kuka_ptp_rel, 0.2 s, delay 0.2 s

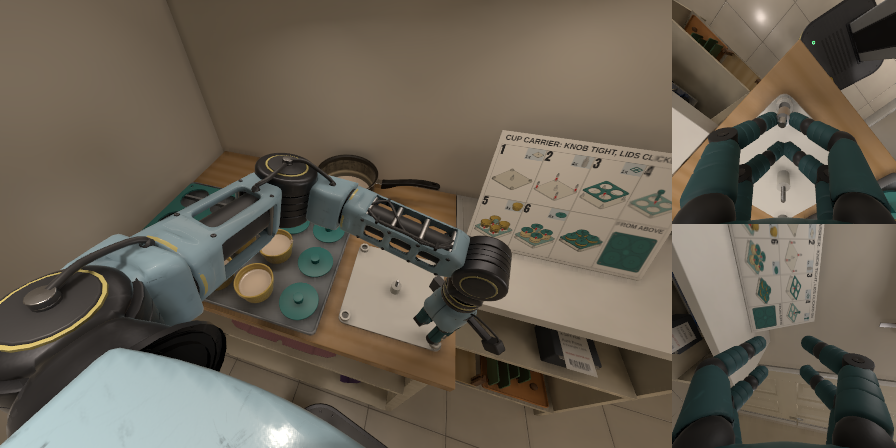R joints -34 29 31 135 49 -31 -7, 471 -376 629, 98 8 -20, 20 2 98, 36, tips 19 -26 131, 19 26 131, -19 26 131, -19 -26 131. L joints 78 13 -95 98 77 -84 56, 384 -32 483, 0 0 -100, -86 50 0, 8, tips 19 11 130, 19 -13 131, -19 -5 130, -19 5 130. Torso joints 713. Base. Head 32 49. Camera 119 39 1011, 56 35 -75, 52 -85 0

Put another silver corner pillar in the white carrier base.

R: GRIP(35.5)
L: PTP_REL {A1 -0.75, A2 -0.29, A3 -0.57, A4 -0.74, A5 -0.75, A6 0.71, A7 -0.19}
L: GRIP(0.0)
